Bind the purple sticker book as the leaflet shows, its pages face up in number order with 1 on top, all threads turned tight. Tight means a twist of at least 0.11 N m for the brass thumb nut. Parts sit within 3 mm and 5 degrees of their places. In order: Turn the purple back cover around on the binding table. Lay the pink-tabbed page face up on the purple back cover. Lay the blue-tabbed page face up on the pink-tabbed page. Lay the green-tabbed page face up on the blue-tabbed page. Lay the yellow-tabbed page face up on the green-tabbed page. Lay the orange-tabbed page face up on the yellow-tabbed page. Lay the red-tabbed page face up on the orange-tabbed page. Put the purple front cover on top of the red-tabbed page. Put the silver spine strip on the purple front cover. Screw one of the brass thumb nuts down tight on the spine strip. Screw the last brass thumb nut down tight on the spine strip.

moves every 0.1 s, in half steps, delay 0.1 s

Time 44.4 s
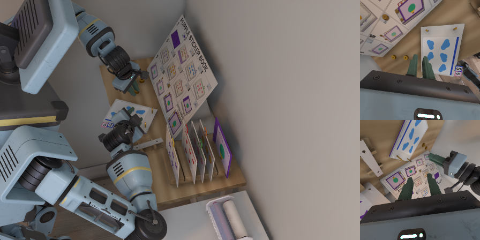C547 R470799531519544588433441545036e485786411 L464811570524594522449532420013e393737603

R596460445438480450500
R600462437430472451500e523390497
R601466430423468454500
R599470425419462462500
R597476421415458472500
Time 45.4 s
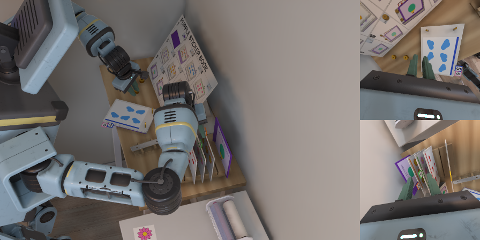C547 R522785493532595503406532486036e495744415 L464811570524594522449532420013e393737603

R514528488487494510500
R505518496
R502506499
hold
R500500500500500500500
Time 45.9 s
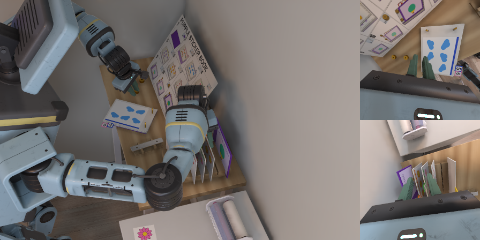C547 R527791488525596492406522475036e496745418 L464811570524594522449532420013e392737603

R500502500501500502481
R500512500498500505500
R501524497496500512500
R501538497495500519500
R502550495495500524500
R501550493494502522500
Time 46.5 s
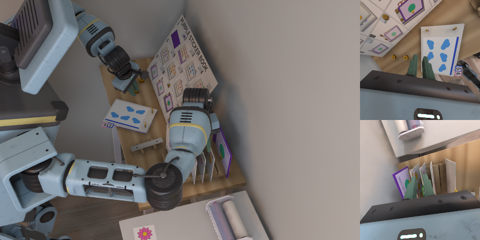C547 R527796488516598489404513474017e496747420 L464811570524594522449532420013e392737604

R501540493496502517500
R500526496498500510500
R501514497
hold
hold
